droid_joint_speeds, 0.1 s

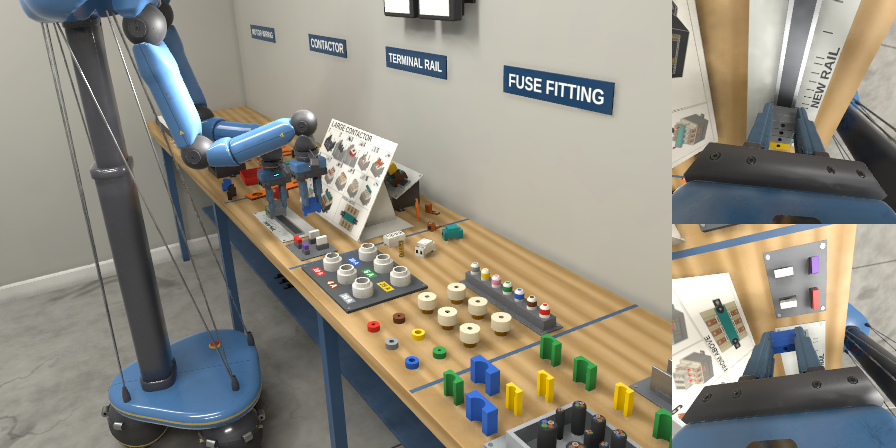R joints 17 8 101 0 -109 -123, 461 -333 986, 0 0 -100, -96 -27 0, 31. L joints -50 17 75 0 -93 154, 376 -129 910, 0 1 -100, -97 -25 0, 31. Torso joints 833. Base. Camera 251 -2064 1623, 14 91 -38, 98 -19 -8

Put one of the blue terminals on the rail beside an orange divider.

[0.00, 0.00, 0.00, 0.00, 0.00, 0.00, 1.00, 0.00, 0.00, 0.00, 0.00, 0.00, 0.00, 0.51, 0.000, 0.000, 0.000, 0.00]
